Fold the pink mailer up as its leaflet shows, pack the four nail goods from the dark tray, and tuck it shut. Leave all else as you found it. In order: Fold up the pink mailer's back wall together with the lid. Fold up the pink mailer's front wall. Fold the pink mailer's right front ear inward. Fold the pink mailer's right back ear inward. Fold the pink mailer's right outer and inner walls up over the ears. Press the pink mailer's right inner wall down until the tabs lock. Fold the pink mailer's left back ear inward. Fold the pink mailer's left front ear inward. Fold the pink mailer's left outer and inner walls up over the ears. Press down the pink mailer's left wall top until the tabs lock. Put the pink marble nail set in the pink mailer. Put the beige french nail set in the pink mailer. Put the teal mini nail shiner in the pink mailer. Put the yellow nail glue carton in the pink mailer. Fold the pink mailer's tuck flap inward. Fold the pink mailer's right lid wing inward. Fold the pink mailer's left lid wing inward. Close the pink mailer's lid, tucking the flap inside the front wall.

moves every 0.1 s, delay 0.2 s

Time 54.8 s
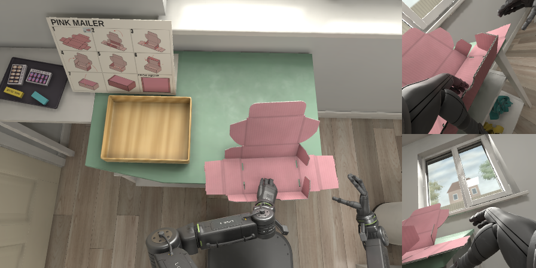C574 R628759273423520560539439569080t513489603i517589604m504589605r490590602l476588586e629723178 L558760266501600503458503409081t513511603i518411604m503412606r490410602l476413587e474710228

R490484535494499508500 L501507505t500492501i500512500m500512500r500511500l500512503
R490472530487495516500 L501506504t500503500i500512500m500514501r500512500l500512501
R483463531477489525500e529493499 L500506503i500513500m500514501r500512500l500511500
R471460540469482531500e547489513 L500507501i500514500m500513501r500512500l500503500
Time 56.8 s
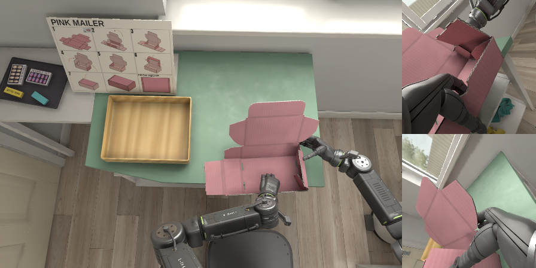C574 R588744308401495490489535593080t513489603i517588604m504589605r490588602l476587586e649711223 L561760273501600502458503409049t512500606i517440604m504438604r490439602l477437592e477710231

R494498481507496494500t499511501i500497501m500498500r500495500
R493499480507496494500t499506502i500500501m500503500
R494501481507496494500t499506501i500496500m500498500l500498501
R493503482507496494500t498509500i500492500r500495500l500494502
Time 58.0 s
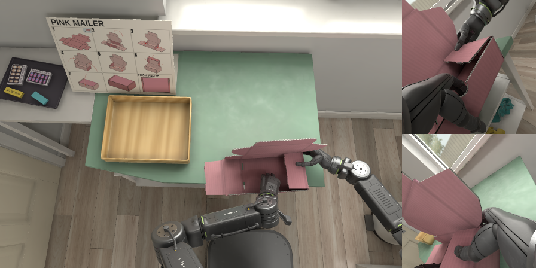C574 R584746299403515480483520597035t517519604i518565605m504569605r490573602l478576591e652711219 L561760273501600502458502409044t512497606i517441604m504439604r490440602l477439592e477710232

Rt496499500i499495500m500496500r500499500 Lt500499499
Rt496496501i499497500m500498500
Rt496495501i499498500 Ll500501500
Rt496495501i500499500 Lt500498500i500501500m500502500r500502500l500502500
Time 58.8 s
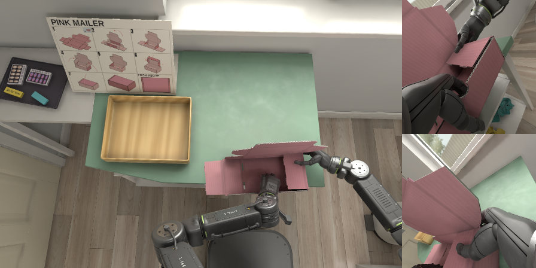C574 R583746299403515480483520597032t517520604i518563605m504566605r490570602l478573592e652711219 L561759273501600502459502409042t513494605i517443605m504438605r490443602l477441592e478710231

Rt496489500i500510500m500507500r500503500 L507463498517495486500t500511498i500480498m500482499r500480498l500484496e490501489
L506467498518499483500l501492497
Rt496498500i500501500m500501500r500496500l500501500 L508474499517502482500t500502499l501495498
Rt496496500i500502500m500501500r499500500l500500499 L514484500512503483500t500499500
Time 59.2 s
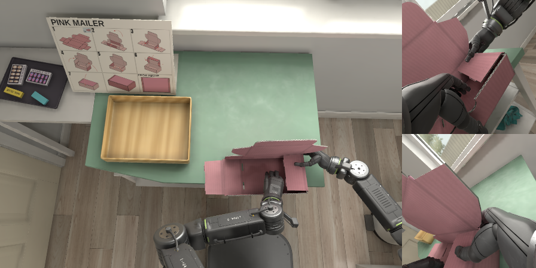C574 R583747299403515480483520596043t516512605i518567606m503569605r490572602l477573592e652711219 L564750273510598515469517406080t513508604i517416606m504415606r489415602l476418589e477712228

R500501500t496494500i500503500m500502500r500502500l500502499 L519494503505504486500
R501502500t495493500r500504500 L521504505495503491500
Rl500501500 L519511508487502496500
R501503499t494496499 L516517507481501500500e517496523
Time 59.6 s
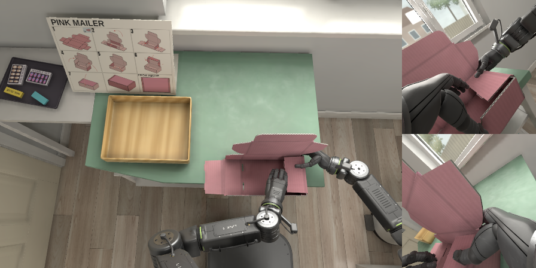C574 R583747299403515480483520596052t515507605i518572606m503572605r490572602l477573592e652711219 L569745274527593525471533410081t513508604i517413605m504413605r489413602l477415588e476712226

R501503499l500501500 L513519505479501503500
R501502499t495498499 L512518502479500505500
Rt496500499 L512516500481500506500m500501500
L514514497484500505500t500498501
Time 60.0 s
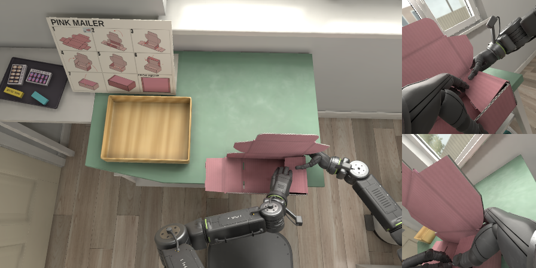C574 R583747299403515480483520596057t513503604i518573606m503573605r490573602l477575592e652711219 L574750276528596507470516406081t512509603i517413605m503412605r489413602l477415587e482711232

Rt496501500 L516512495488501504500
Rt496501500 L517509495491501503500i501502501
L517506496493501502500t501497500i501503501
Rt496502500 L516504498494500502500i502504501
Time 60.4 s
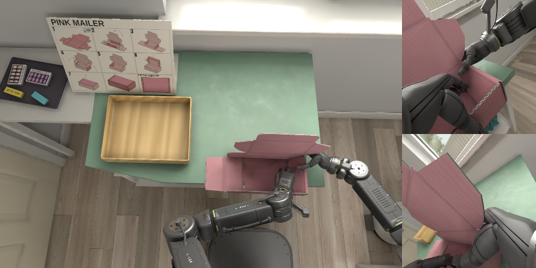C574 R583747299403515480483521596057t512503604i518573606m503573605r490573602l477576591e652711219 L578755275523597491470498405081t512509604i516411604m503413605r489413602l477415587e488712236

Rt497503500 L514502499t501498500i502504501
R500502499 L512501499497500501500
R500504499t498503500 L510500499i503502501
R499505499 L509499500
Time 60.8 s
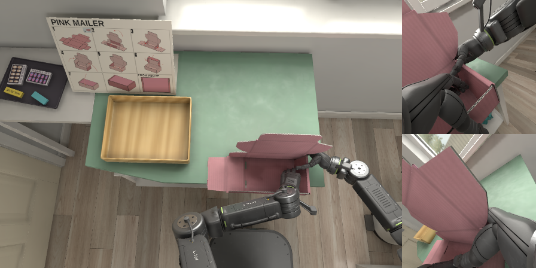C574 R584748299403516480483521596057t511504604i518573606m503573605r490573602l477576591e652711219 L583756274521597485470492405081t513507604i517414605m503413605r489413602l477415587e493712237

R498506499t498501500 L506500500t500498500
R498507498 L505500500t499497500i504500500
R498507498 Lm501498500
Li505499500
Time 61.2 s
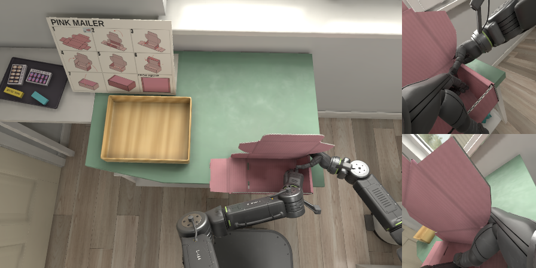C574 R584748299403516480483521596054t514506604i518573606m503573605r490573602l477576591e651711219 L585756274521597485471491405079t513506604i515415605m503414605r489413602l477415587e495712238

R497506498 Li506499500
Rt492502501
Lm500499499
Rt491503500 Li507500500
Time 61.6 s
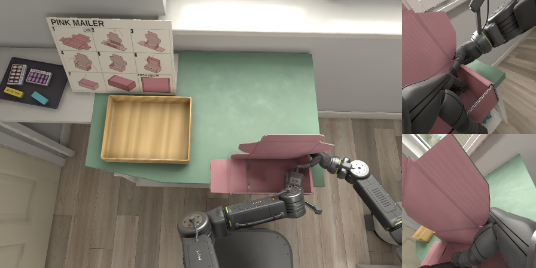C574 R584749299404516479483521596056t516505604i518573606m503573605r490573602l477576591e651711220 L585756274521597485471491405078t513504604i515415605m504413606r489413602l477415587e496712238

Rt490503500
Rt489503499 Li508502501
Li508503501
Rt488503499 Li508504502
Rt487503499 Lt500499501i508505502
Li508506502m500498500
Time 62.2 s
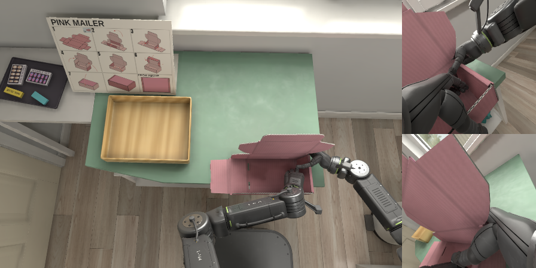C574 R585749299404517480483522596055t516505605i518573606m503573605r490573602l477576591e652711220 L585756274520597485471491405078t513505604i515414605m504414605r489413602l477415587e496712238

Rt486503499 Lt500499500i509506501
hold
Rt486503499 Li509506501m500498499
hold
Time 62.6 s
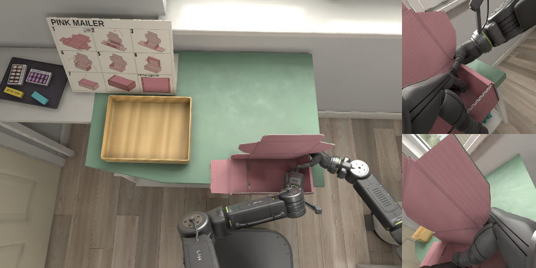C574 R584749299404517480483522596055t515506604i518573606m503573605r490573602l477576591e652711220 L585756274520597485472491404078t513504604i516415605m504413606r489413602l477415587e496712238

Li509507502
Rt487502499 Li509508502
Li509509502m499496499
Rt488502499 Li509510502
Lt499500500
Rt488501499 Li508511502
hold
Li508511502
Rt488500500
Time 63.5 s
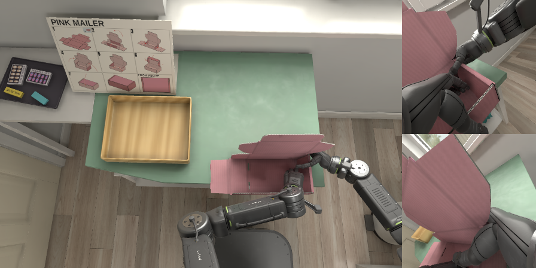C574 R584749299404517480484522596054t515506604i518573606m503573605r490573602l477576591e652711220 L585756274520597485472491404076t514504604i517418606m503413605r489413602l477415587e496712238

hold
Rt489500500
Lt499499500
Rt489499499 L503500499m500496499
Lt499500500
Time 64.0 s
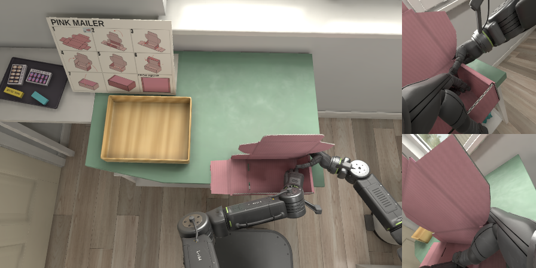C574 R585749299403517480484522596054t515506605i518573606m503573605r490573602l477576591e652711220 L585756274520597485472492404075t513504604i518420607m503413605r489413602l477415587e496712238

Li507506501
hold
Li506504500
Rt490499499
Li506502500
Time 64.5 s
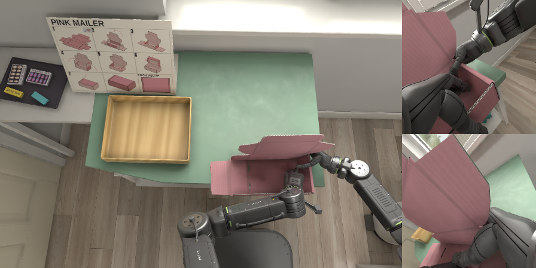C574 R585749299404517480484522596055t515505605i518573606m503573605r490573602l477576591e652711220 L585756274520597485472491404075t513504604i519422607m503413605r489413602l477415587e496712238

hold
Lt498499500i505501501m500498499
hold
Rt491500500 Li504500500
Lt499500500i504499500
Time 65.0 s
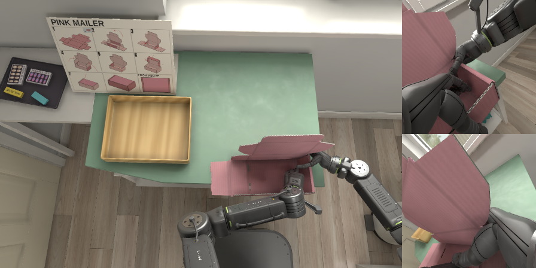C574 R585749299404517480484522596055t515505604i518573606m503573605r490573602l477576591e652711220 L585756274520597485472491405073t513504604i519423607m503413605r489413602l477415587e496712238

Li504498499
Li504497499
Li504496499
Rt491500500
Rt492500500 Lt501500500i504496500
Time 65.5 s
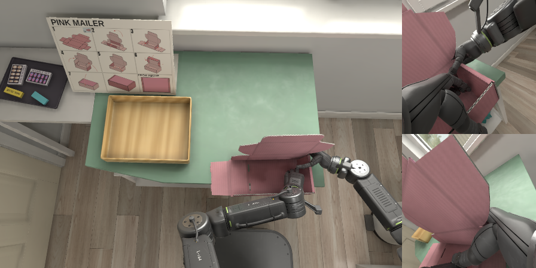C574 R585749299404517480484522596056t515505605i518573606m503573605r490573602l477576591e652711220 L585756274520597485471491405074t512504604i518422607m503413605r489413602l477415587e496712238

hold
Li504496499
Rt492501499 Li504494498
Li504493498m500498499
Li504492498
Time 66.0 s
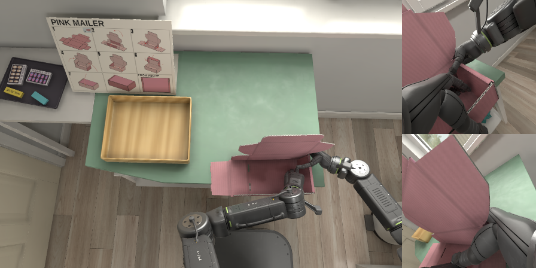C574 R585749299404517480483521596056t515505605i518573606m503573605r490573602l477576591e652711220 L585756273521597485471491405074t513504604i518422607m503413605r489413602l477415587e496712238

hold
Lt499500500
Rt492502500 Lm501499500
Rt493502500 Li503493499
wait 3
